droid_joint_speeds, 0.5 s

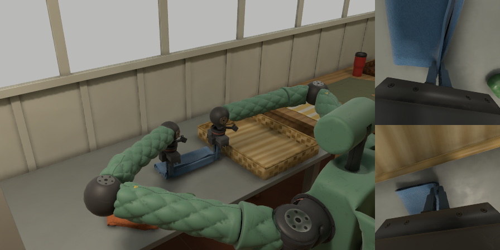R joints 102 33 -99 110 95 -84 -10, 717 -35 35, 7 -1 -100, -100 7 -7, 8. L joints 108 50 -105 112 96 -82 -34, 735 222 35, 6 -1 -100, -100 7 -6, 7. Torso joints 442. Base. Camera -366 925 932, 72 -53 -46, -60 -80 -2

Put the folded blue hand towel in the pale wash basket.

[0.06, -0.03, 0.06, -0.16, 0.20, -0.11, -0.14, 0.96, 0.05, -0.08, 0.07, -0.17, 0.18, -0.18, -0.10, 0.96, 0.003, 0.000, 0.000, 0.000]
